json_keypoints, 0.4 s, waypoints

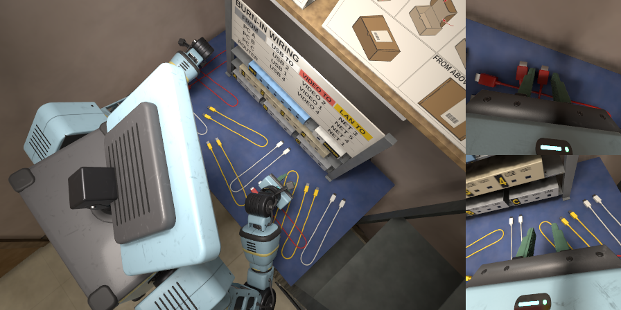R 454 -203 144, 76 -1 -65, 1 -100 2, 33. L 537 488 20, -4 44 -90, 100 10 0, 33. Base. Camera 168 -220 1166, 19 21 -96, 76 -65 0
{"right": {"points": [363.2, -202.1, 222.9, 453.8, -176.4, 143.9, 454.2, -229.3, 144.8]}, "left": {"points": [542.3, 435.4, 128.2, 563.9, 490.4, 20.5, 511.0, 485.2, 20.3]}, "base": [0.0, 0.0, 0.000]}

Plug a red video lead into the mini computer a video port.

{"right": {"points": [363.2, -202.0, 222.8, 453.8, -176.2, 143.9, 454.1, -229.2, 144.8]}, "left": {"points": [542.1, 435.4, 117.0, 563.6, 490.5, 9.2, 510.7, 485.2, 9.1]}, "base": [-0.3, -0.1, 0.000]}
